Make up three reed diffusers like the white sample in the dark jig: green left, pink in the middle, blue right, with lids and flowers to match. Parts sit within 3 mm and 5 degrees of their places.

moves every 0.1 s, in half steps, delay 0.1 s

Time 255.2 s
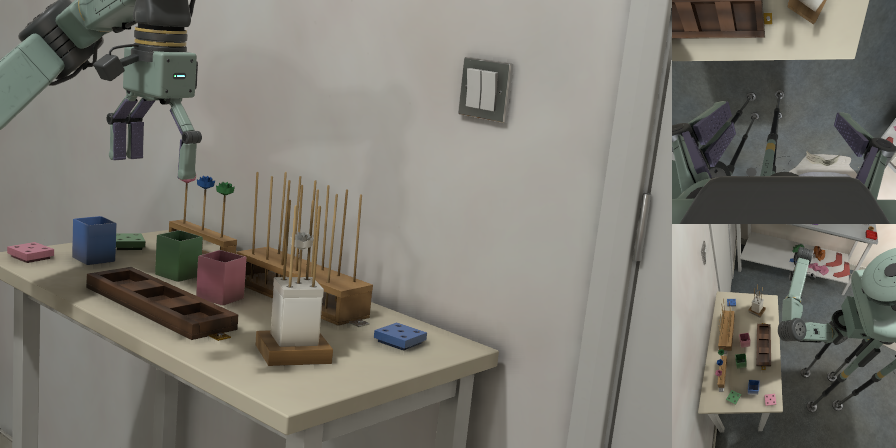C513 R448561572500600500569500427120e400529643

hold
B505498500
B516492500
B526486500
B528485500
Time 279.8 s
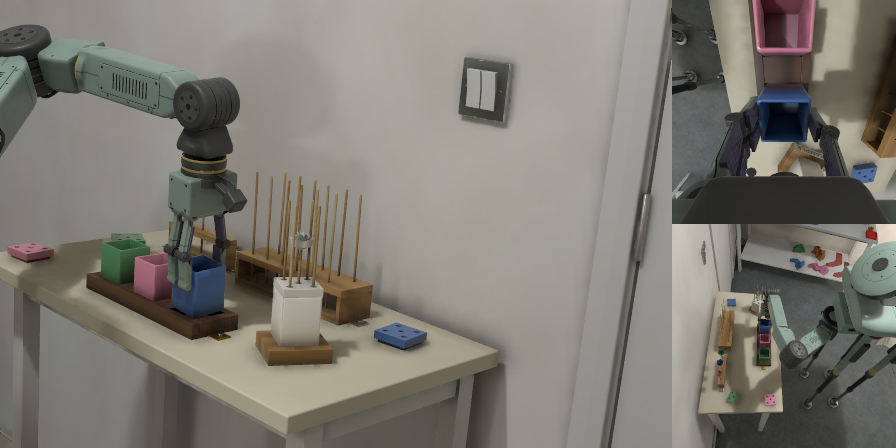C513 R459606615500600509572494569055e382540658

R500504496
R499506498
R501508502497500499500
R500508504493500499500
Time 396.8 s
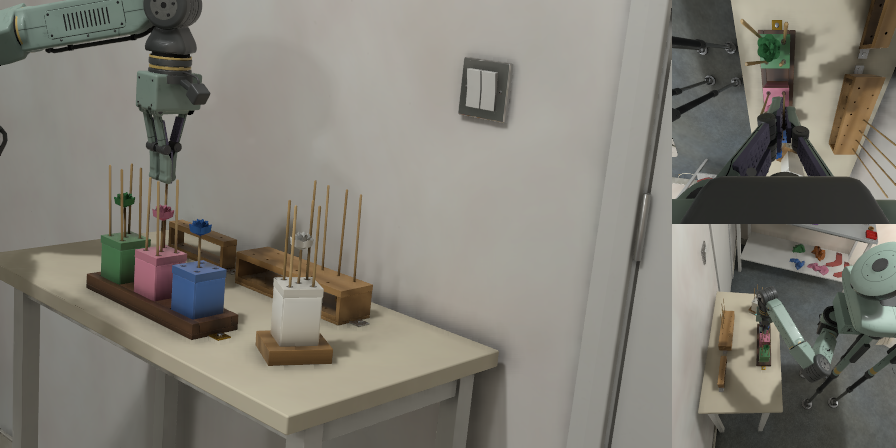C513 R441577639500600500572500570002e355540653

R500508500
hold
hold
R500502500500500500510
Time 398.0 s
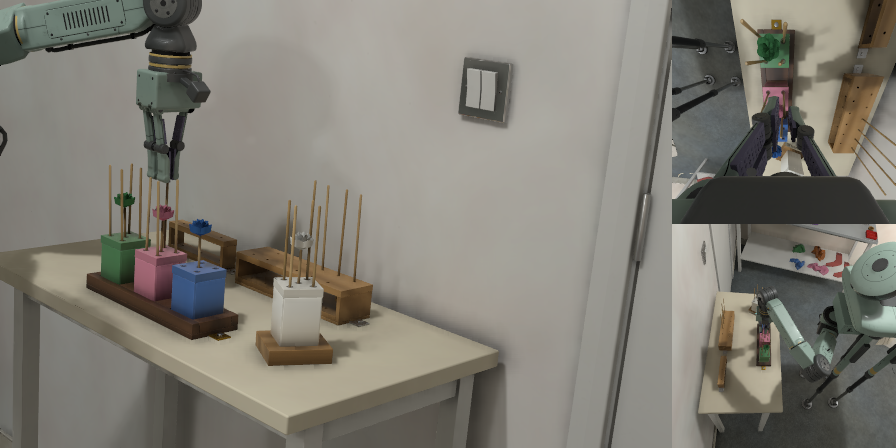C513 R442572640500600500571500570012e357538653

R557474522
R580480533
R589482538
R592488540
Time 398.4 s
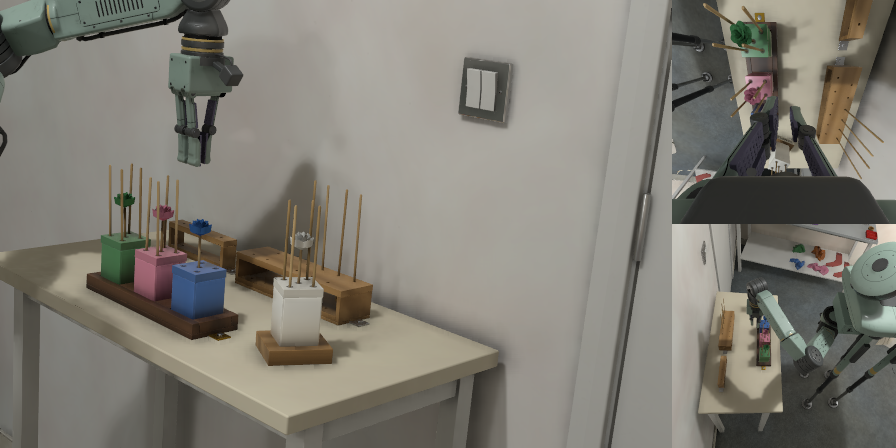C513 R455567645500600500571500570015e367535654

R591498543
R594506544
R593512542
R592516540
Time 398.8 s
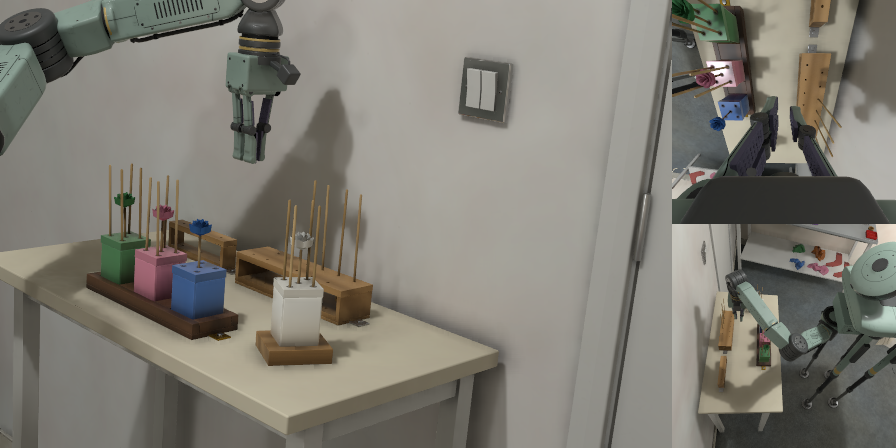C513 R477567655499600500571501570015e392535654

R592518540
R583518536
R563516525
R536512516
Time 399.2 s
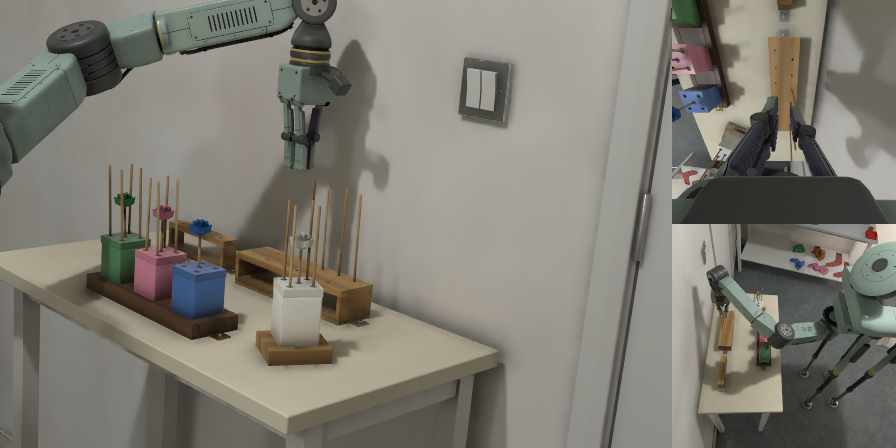C513 R495571662499600500571501570015e410537651

R515508508
R504506503
R500502500500500500500
R500500500
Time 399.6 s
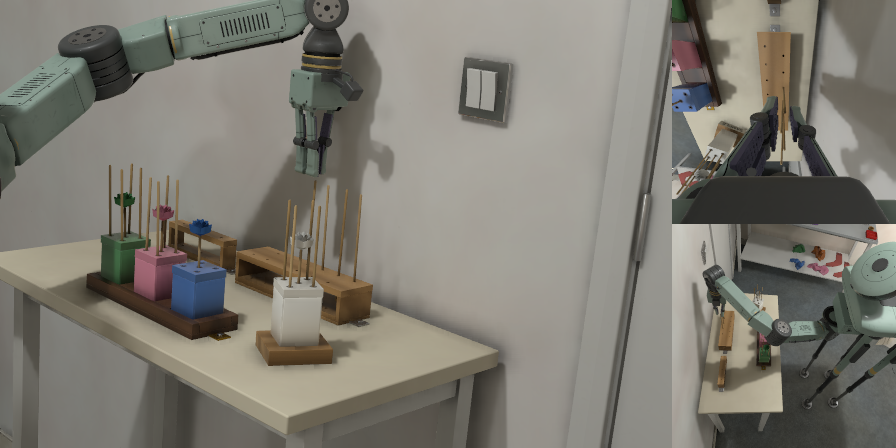C513 R497572663500600500571500570015e411538651

hold
hold
R500520500
R501540502
R501546502
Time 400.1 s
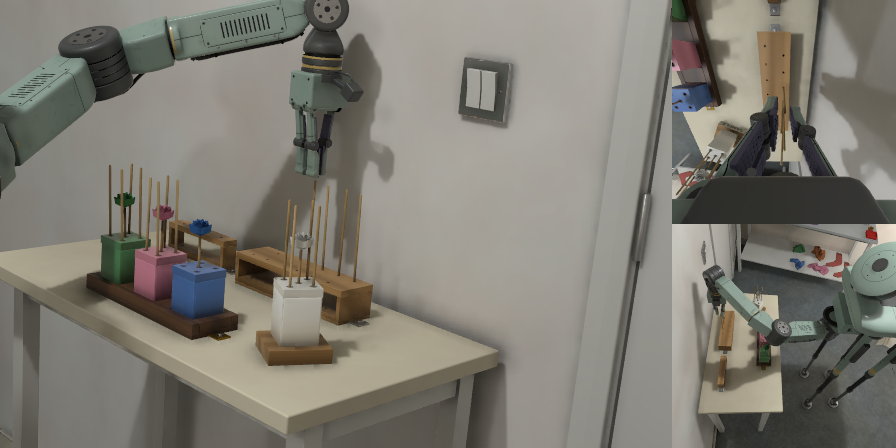C513 R497575663500600500571500570015e411540652

R501540502500500500485
R500524500
R500510500
hold
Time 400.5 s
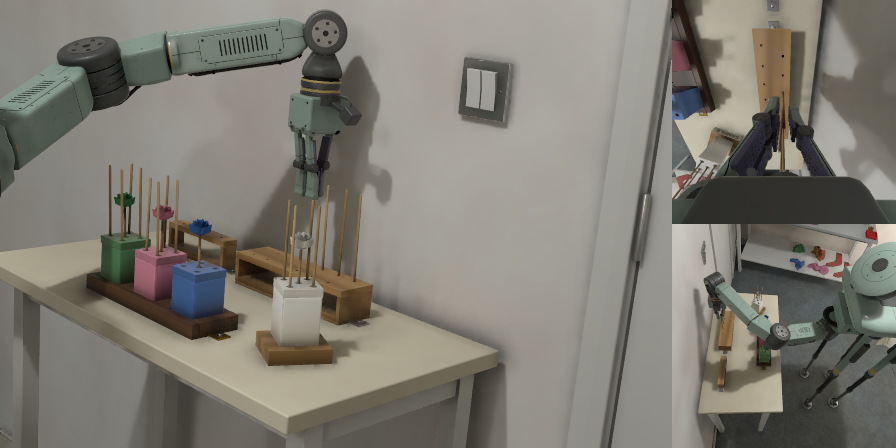C513 R497582664500600500571500570008e410542653

hold
R500474500
R500446500
R499432498
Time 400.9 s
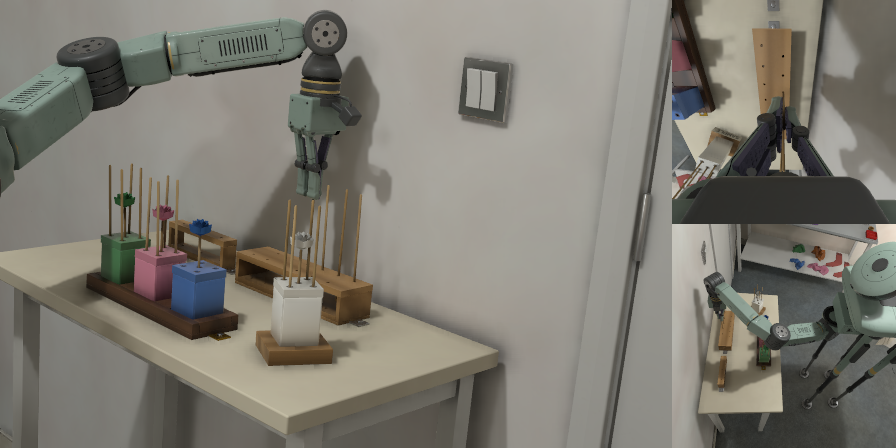C513 R497580664499600500571500570003e410542653

R497436495
R485446478
R470454456
R454460436
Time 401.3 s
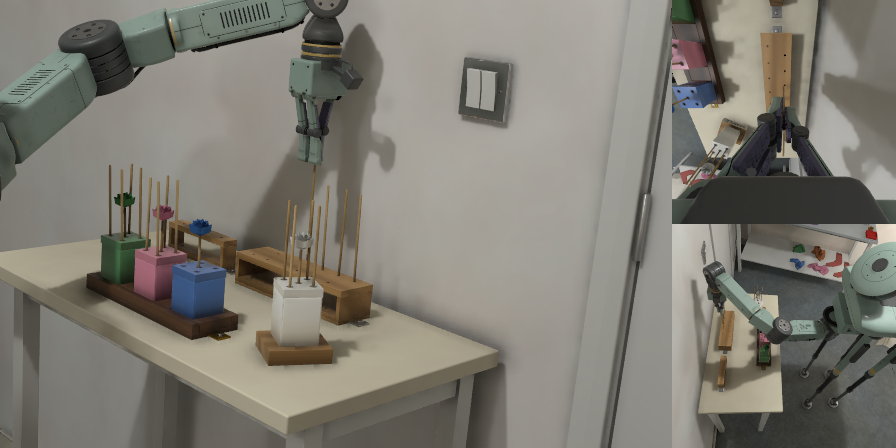C513 R495566662500600500571500570002e411535650

R446462419
R444466414
R444470409
R445474407
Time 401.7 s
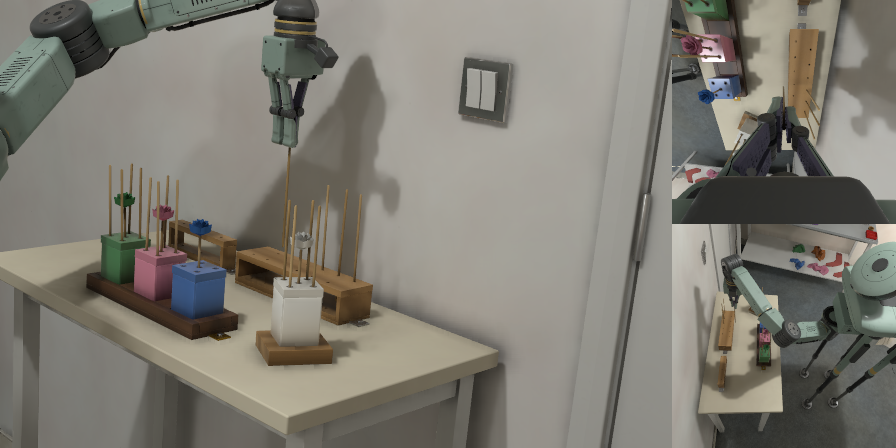C513 R484558645500600501571499570002e400529650

R444478405
R445484407
R442492406e475492499
R437504415e480510509
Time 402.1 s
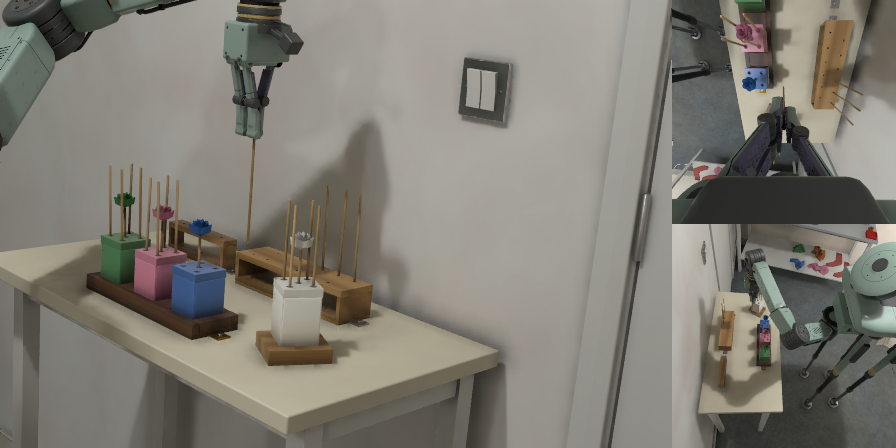C513 R472553625500600501572499570002e391524648

R434514427e474514510
R444526456e468514511
R459530484e470518512
R479524499
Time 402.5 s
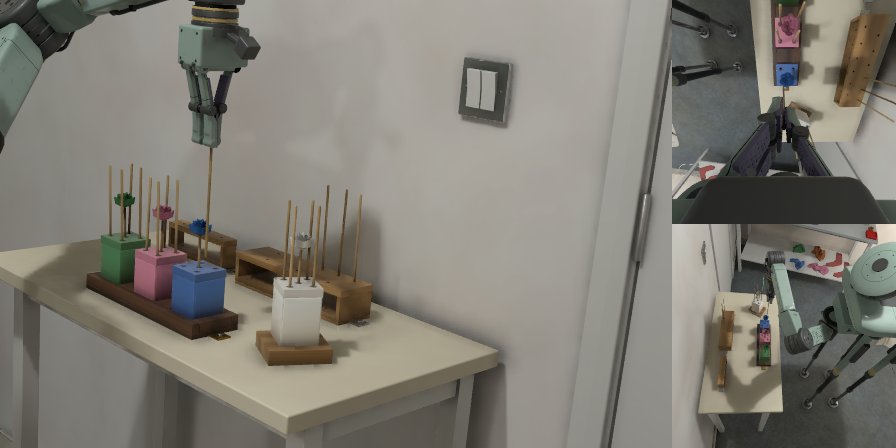C513 R458557610500600501571499570002e383527651

R494512501
R500504500501500502500
R500500500
hold
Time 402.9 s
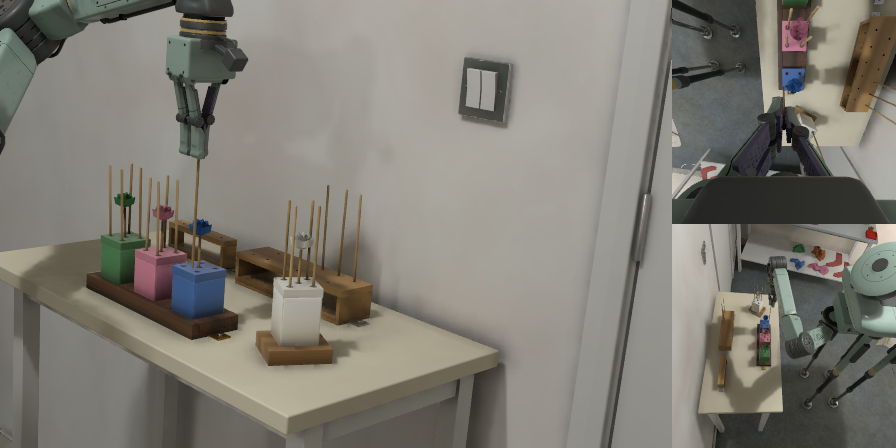C513 R456559610499600501571500570002e382528651

hold
hold
R503500501
R506502504
R509504505
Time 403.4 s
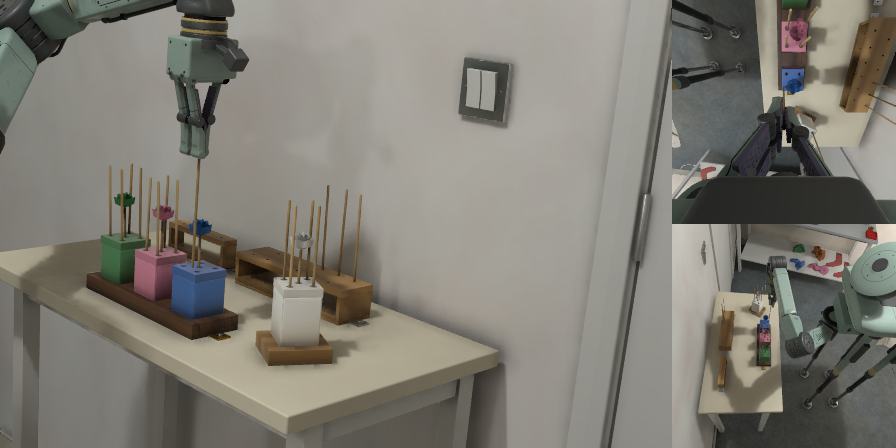C513 R456559610499600501571500570002e383528651

R509506505
R504508505
R502510504
R500510500
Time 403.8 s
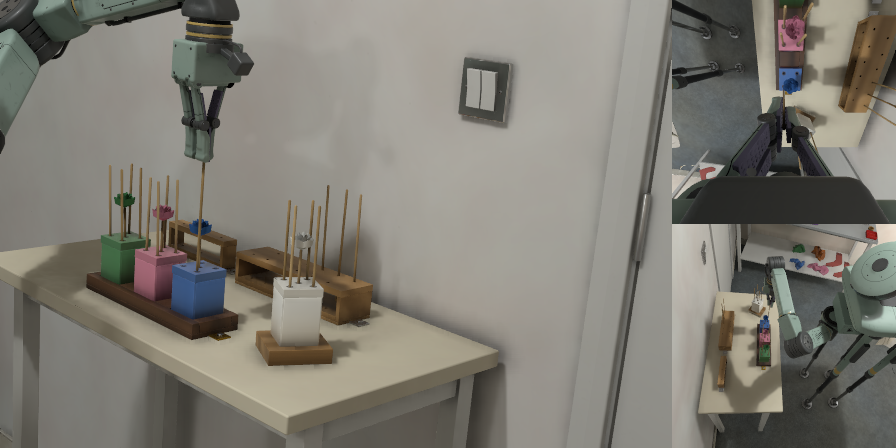C513 R458561611499600501571500570002e383529652

R500506500
hold
hold
R496534497501500497500
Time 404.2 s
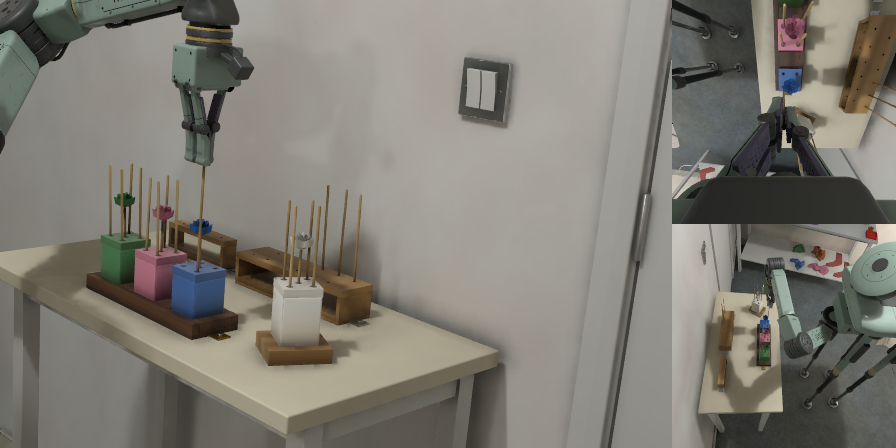C513 R458562611499600501571500570002e383529652

R495566498500500496500
R496576500500500496500
R497570499
R499548498
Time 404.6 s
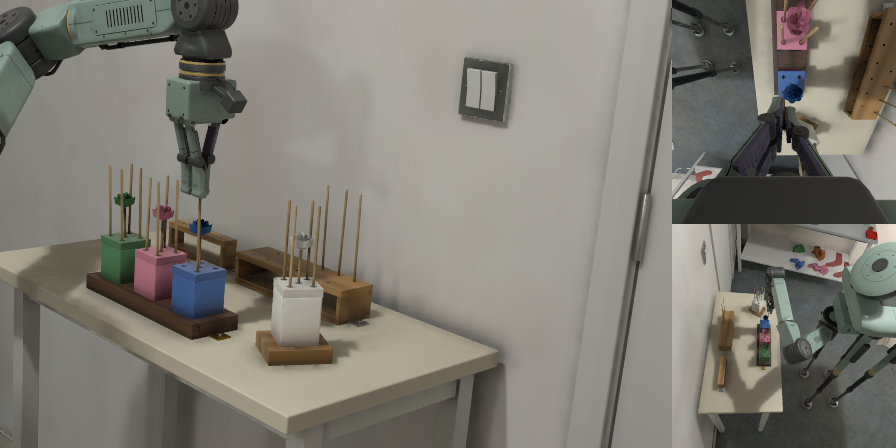C513 R457575611501600501571498570002e381534655

R500526500
hold
R498502501
hold
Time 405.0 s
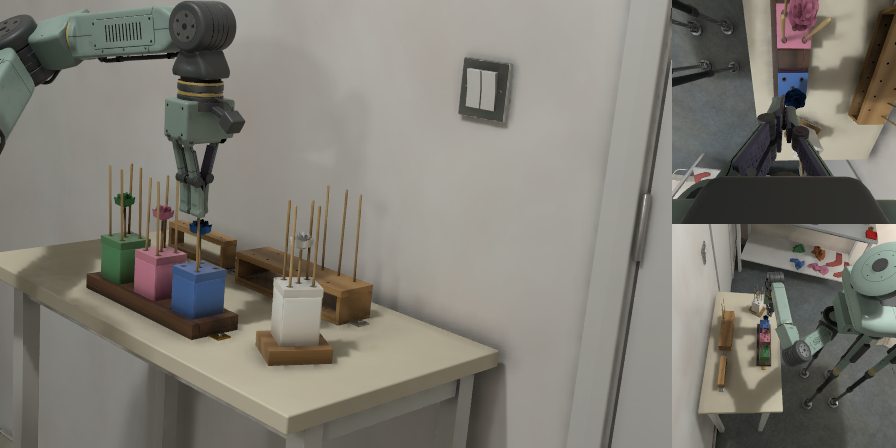C513 R457580611502600501571498570002e380538656

R500502500
R500502500500500500510
R500502500500500500506
hold
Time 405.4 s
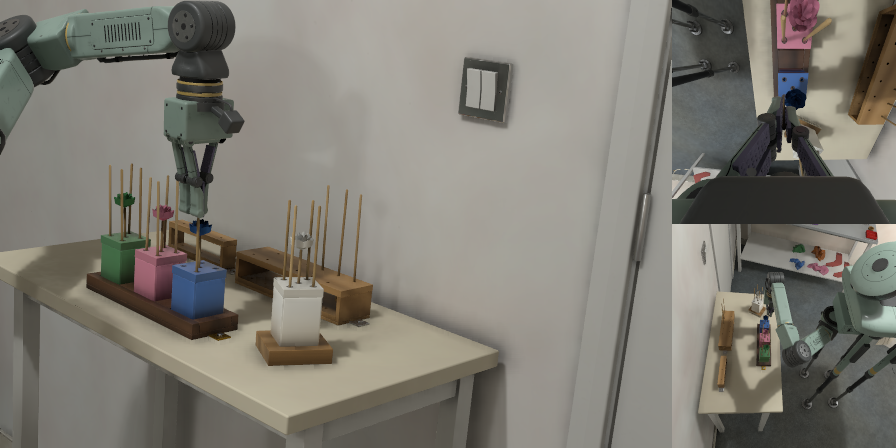C513 R457580611502600501571498570005e380538656

hold
R500494500
R500474500
R503456501
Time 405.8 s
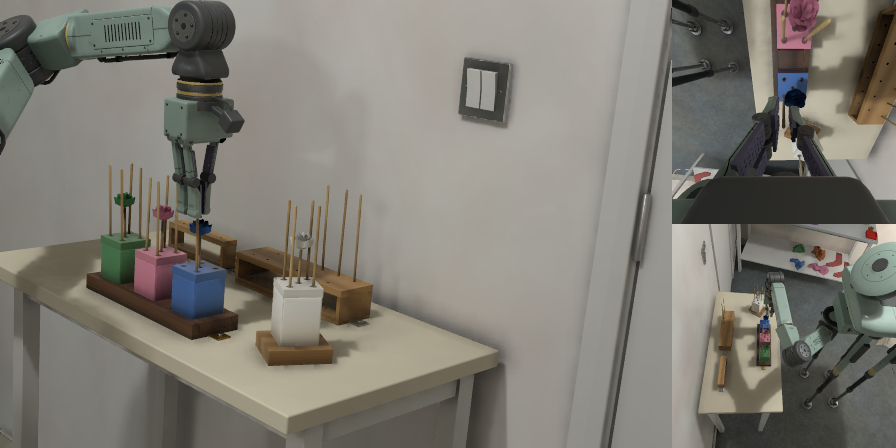C513 R457579611502600501571498570012e380538656

R507456506
R517464516501500502503
R538470537
R558476557
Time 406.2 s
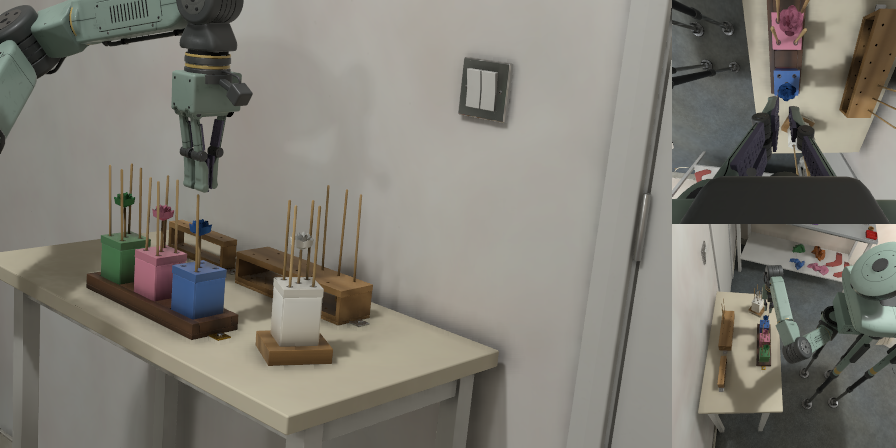C513 R460570614501600501571498570014e382534655

R568480568
R570486573500500500500
R570498573
R567510572500500500500
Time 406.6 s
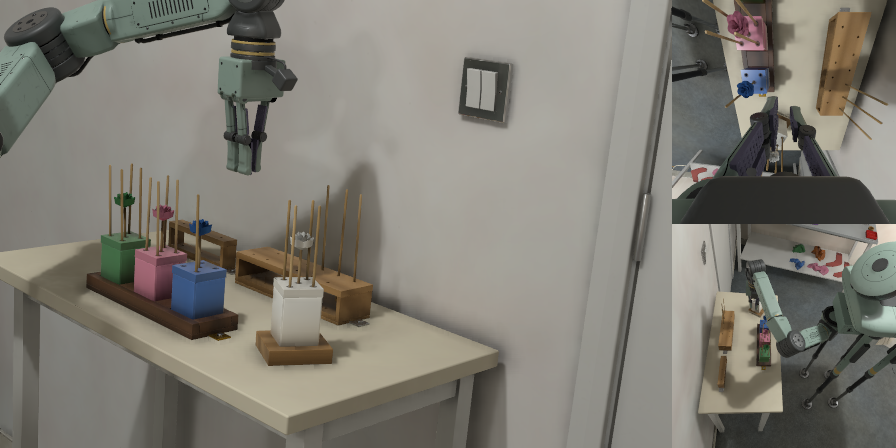C513 R474566628501600500571500570015e391534654

R570514573
R574516576500500500500
R576516577
R575514573
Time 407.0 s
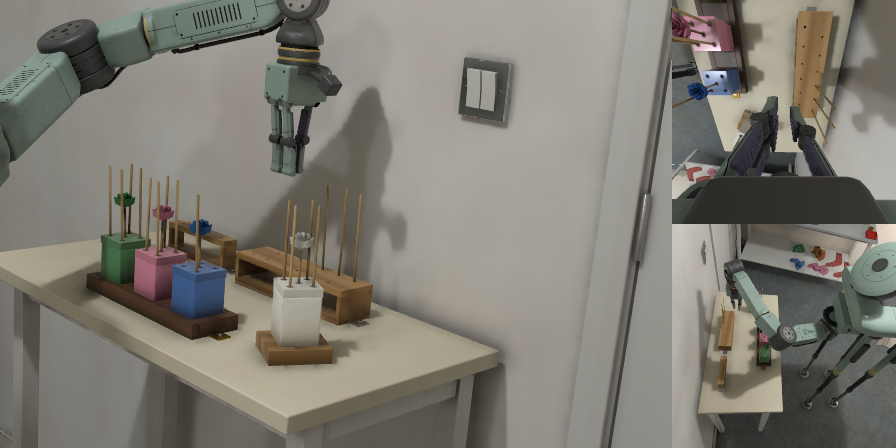C513 R490569644499600499571501570015e403537653

R561514559
R542512542
R522510523
R509506509
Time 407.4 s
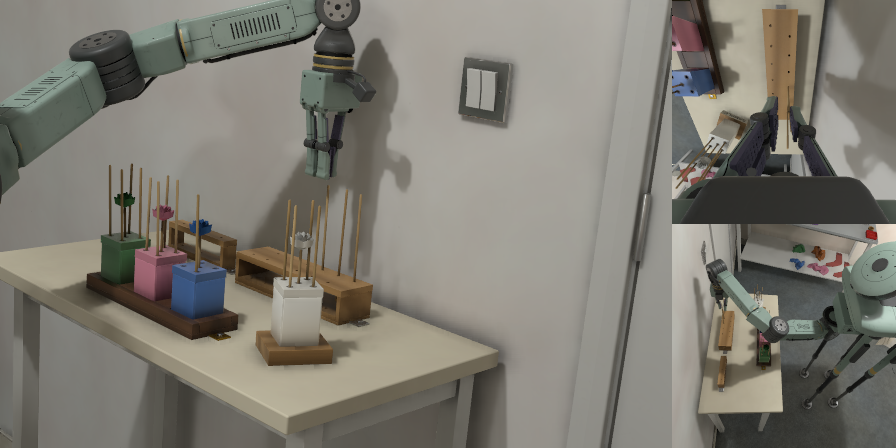C513 R502572656500600499571501570015e417539649

hold
hold
hold
R500520500
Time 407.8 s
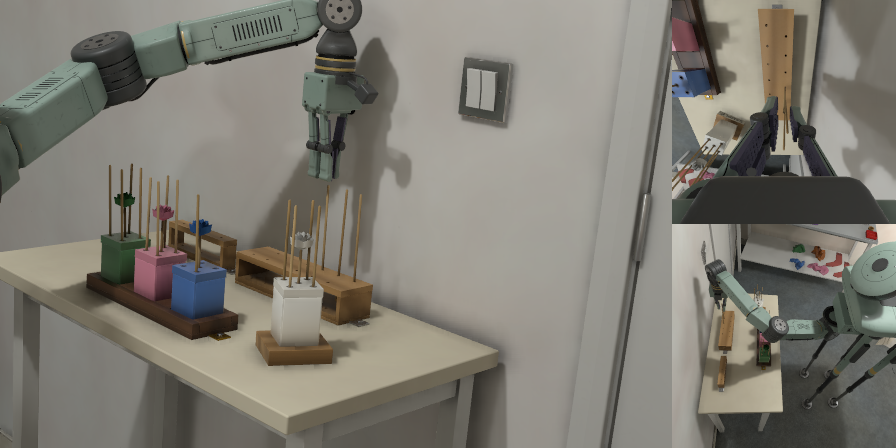C513 R502572656500600500571500570015e416540649

R502540499
R503546501
R503540501500500500485
R501524502
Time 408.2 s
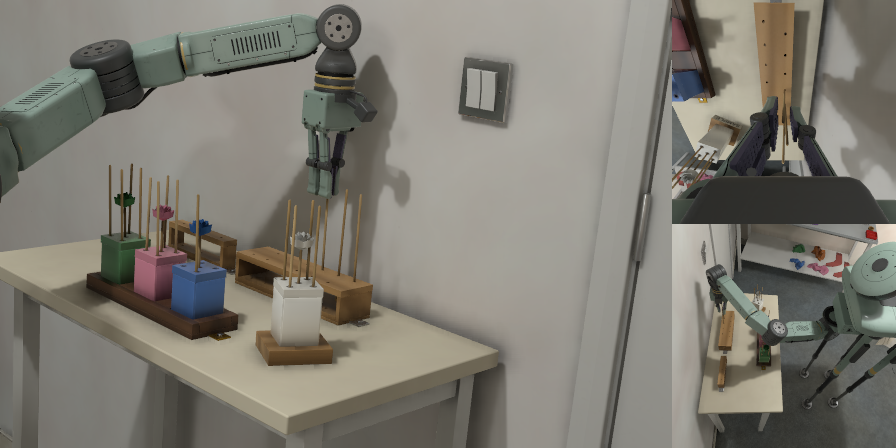C513 R502581656500600500571500570015e415544651

R501510502
R500502500
hold
hold
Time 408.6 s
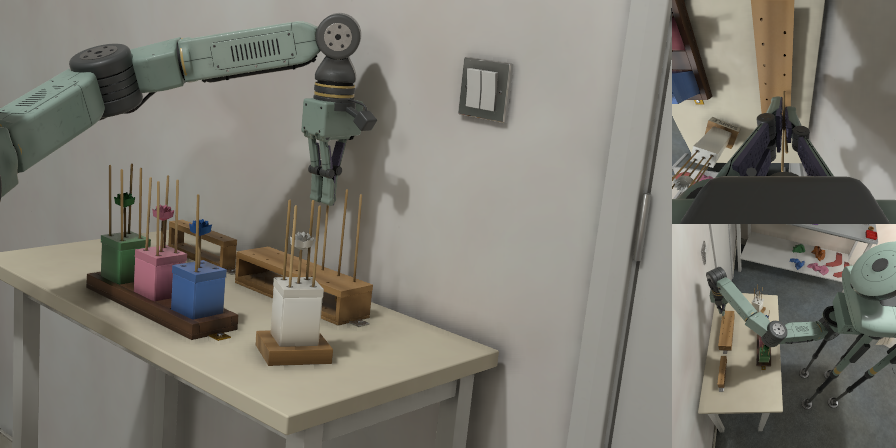C513 R502582656500600500571500570003e415544652

hold
hold
R500474500
R500448500
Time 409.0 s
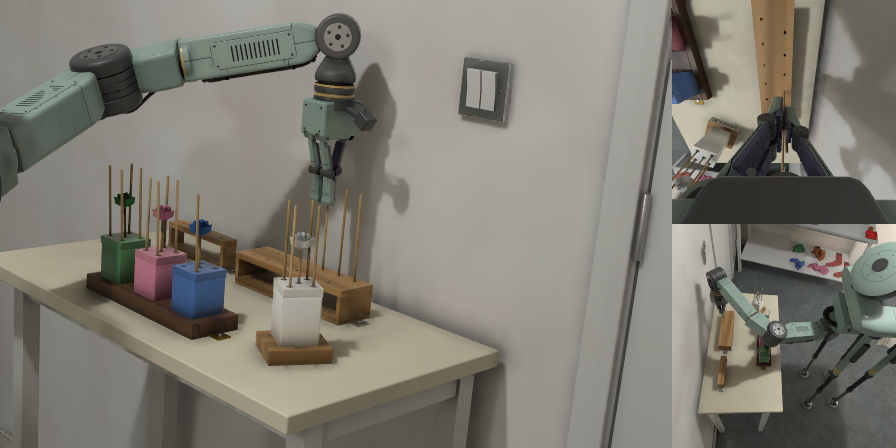C513 R502581656500600500571500570002e415544652

R499434498
R496434497
R482442486
R462452472
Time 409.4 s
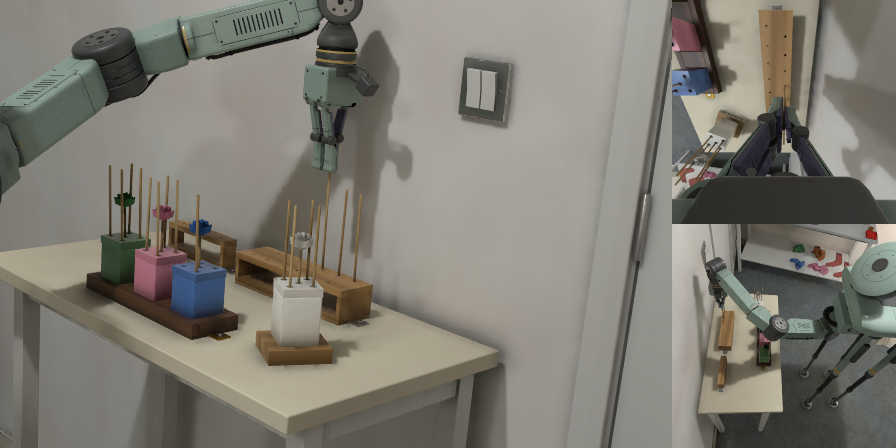C513 R501566655500600500571500570002e416537648

R437456457
R422460448
R414464446
R409470444
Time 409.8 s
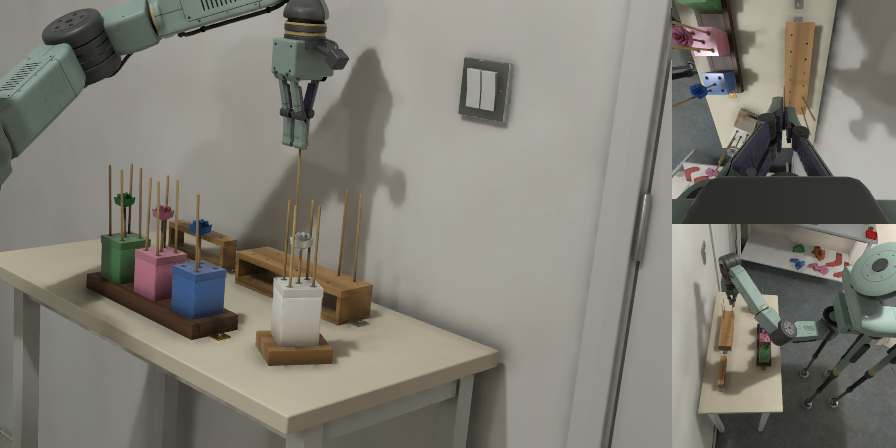C513 R488558646501600501571499570002e406533650

R408476446
R408480446
R409486444
R412494440
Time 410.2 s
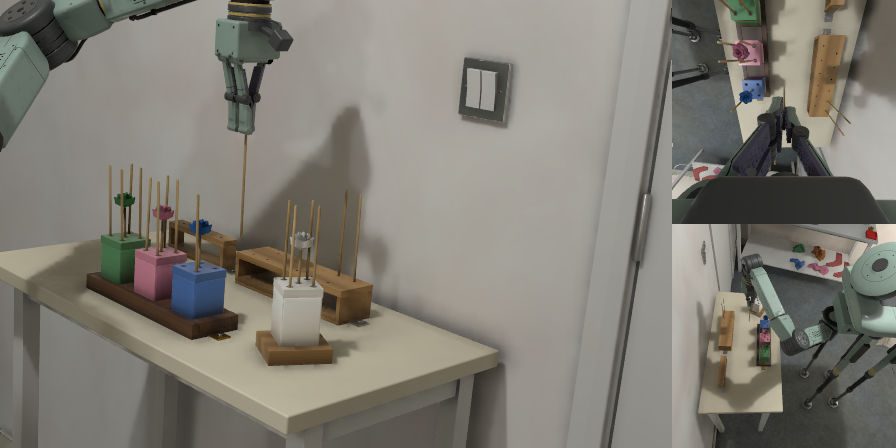C513 R468553634501600501571499570002e388529652

R420506434
R432518431
R458528440
R485530459
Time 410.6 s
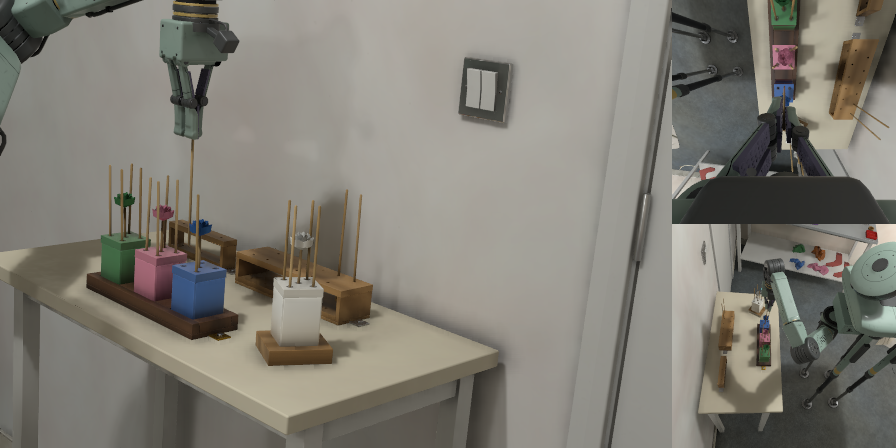C513 R451555620501600501571499570002e375529652

R496524478
R500512491
hold
hold
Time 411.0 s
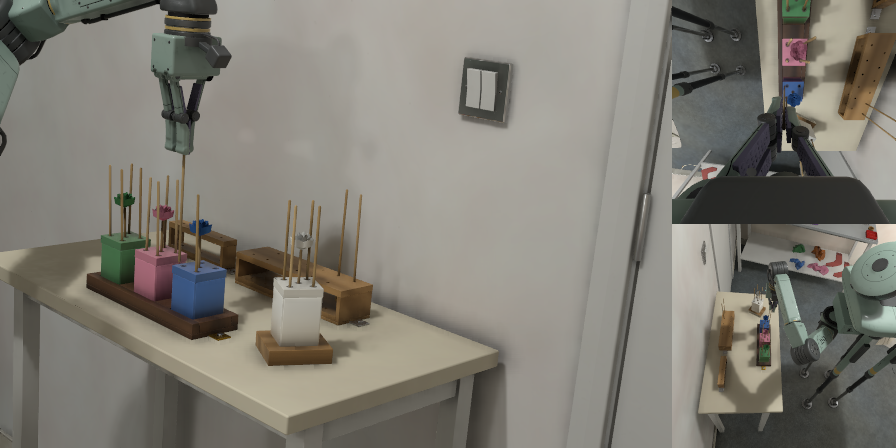C513 R450559616500600500571500570002e374530652

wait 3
R501502502
R504504505
R509506505
R509506505
